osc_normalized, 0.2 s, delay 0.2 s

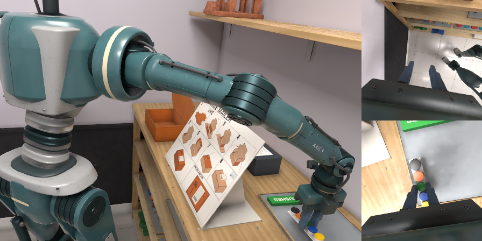R 172 -711 884, 10 8 -99, 61 -79 0, 23. L 433 275 1068, 19 -5 -98, -80 -59 -13, 40. Base. Camera -571 -624 1408, 86 35 -37, 41 -91 8

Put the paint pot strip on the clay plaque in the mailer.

[0.058, 0.127, 0.319, -0.096, -0.089, 0.011, 0.62, 0.000, 0.000, 0.000, 0.000, 0.000, 0.000, 0.27, 0.000, 0.000, 0.000]
